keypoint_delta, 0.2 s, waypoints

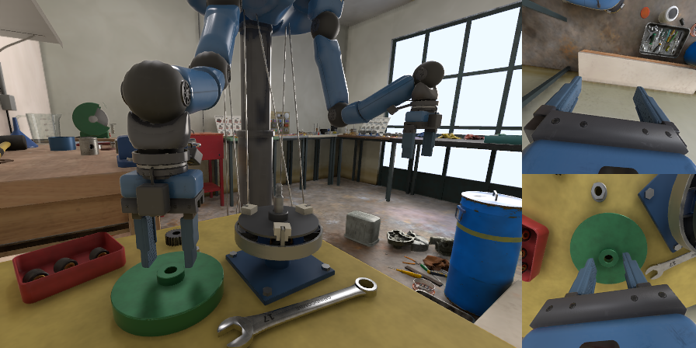R -130 187 317, 0 100 1, 100 0 0, 49. L 476 86 731, 0 100 0, 88 0 48, 94. Base. Camera 248, 0 20 98, 100 -1 0

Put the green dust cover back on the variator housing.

R499501500500501500500501500 L500500501
